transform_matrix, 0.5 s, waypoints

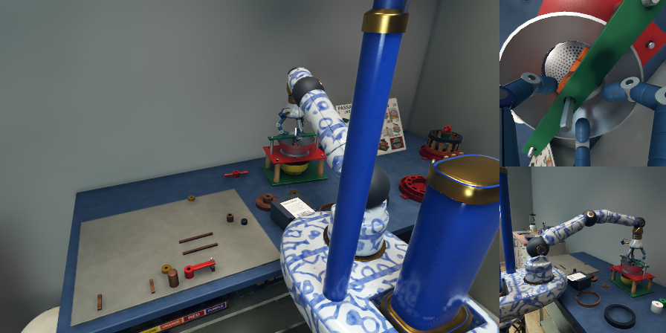R 656 -153 183, -1 -1 -100, 100 -10 -1, 52, tips 0 -40 141, 27 16 132, -27 15 132. Base. Camera -415 500 686, 82 -34 -47, -39 -92 0
matrix: 0.096 0.995 -0.010 0.656 0.995 -0.096 -0.015 -0.153 -0.016 -0.008 -1.000 0.183; gripper: 0.052; thumb: 0.000 -0.040 0.141; index: 0.027 0.016 0.132; middle: -0.027 0.015 0.132
base: 0.000 0.000 0.000

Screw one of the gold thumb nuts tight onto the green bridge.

matrix: 0.069 0.997 -0.016 0.654 0.997 -0.069 -0.017 -0.148 -0.018 -0.015 -1.000 0.239; gripper: 0.048; thumb: 0.000 -0.032 0.134; index: 0.028 0.016 0.132
